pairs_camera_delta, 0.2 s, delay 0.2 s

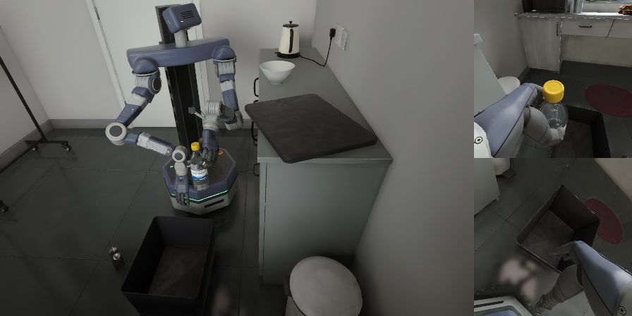R -253 186 1365, 8 53 85, -8 85 -52, 96, tips 15 -12 123, 21 106 124, 4 106 125, -13 107 122, -28 104 102. L -164 13 1067, -50 82 29, -42 -52 74, 55, tips 15 -15 124, 20 -84 126, 4 -85 125, -12 -80 121, -28 -83 109. Camera 1353, -4 -81 -59

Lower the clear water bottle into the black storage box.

R: position x=+1 y=+31 z=+23 rotation rx=+0.0 ry=+0.0 rz=+0.0 | L: position x=+3 y=+30 z=+22 grip=-15 thumb thumb_x=+1 thumb_y=-20 thumb_z=-4 index index_x=+0 index_y=+11 index_z=-1 middle middle_x=+0 middle_y=+6 middle_z=-1 ring ring_x=+0 ring_y=+3 ring_z=+0 little little_x=+0 little_y=+0 little_z=+0
